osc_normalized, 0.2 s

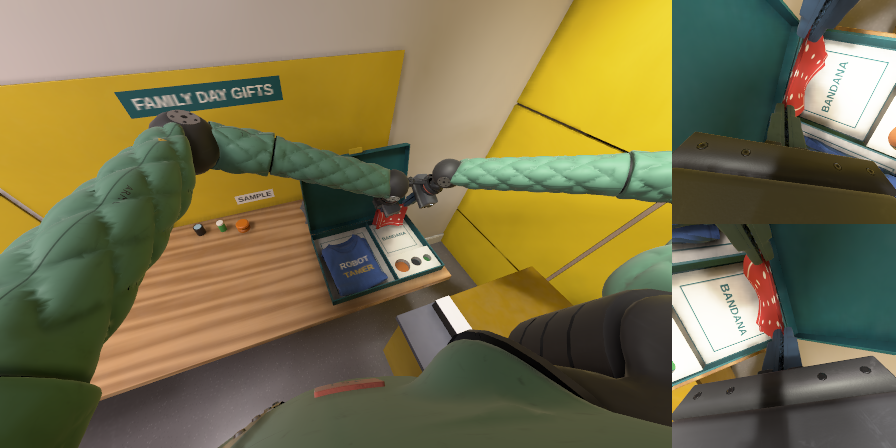R 657 -487 134, 42 21 -89, 91 -4 42, 3. L 658 -386 135, 42 -20 -89, -91 -5 -42, 2. Base. Head -18 48. Camera 137 -34 727, 63 -20 -75, -31 -95 0

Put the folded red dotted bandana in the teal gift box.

[0.035, 0.001, -0.028, 0.000, 0.000, 0.000, 0.91, 0.039, 0.001, -0.030, 0.000, 0.000, 0.000, 0.92, 0.000, 0.000, 0.000, 0.000, 0.000]
